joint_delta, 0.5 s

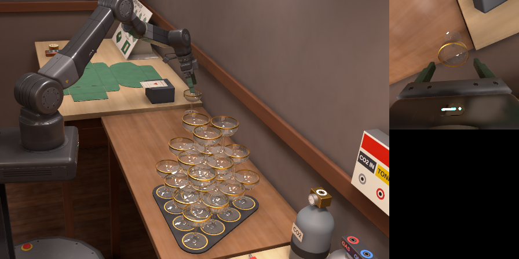R joints -45 64 49 -18 59 67, 657 425 134, 30 -8 -95, 24 97 -1, 96. Torso joints 483. Base. Camera 288 -1489 908, 18 87 -45, 98 -17 6

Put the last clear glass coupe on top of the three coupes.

R500501502500495500500 B500500500
